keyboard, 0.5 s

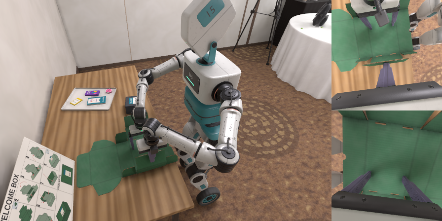R -140 938 780, 0 100 1, -94 0 -33, 115. L -70 815 586, -5 99 13, 94 0 33, 0. Base. Camera 953, 0 65 76, 100 0 0

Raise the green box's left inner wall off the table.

R> r23 s1 k4 l1 L> d26 r17 w39 k3 j1 z34
